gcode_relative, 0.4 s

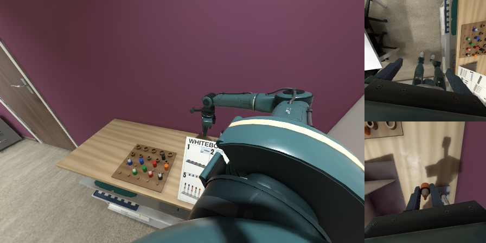R 312 -574 156, 1 1 -100, 51 -86 0, 24. L 393 140 442, 0 0 -100, 0 -100 0, 110. Base. Head -52 36. Camera 83 -69 629, 50 -64 -59, -79 -62 0

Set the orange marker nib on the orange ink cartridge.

T1 G91 G1 X-94.7 Y-63.1 Z8.9 A0.0 B-0.2 C8.3 S18.7
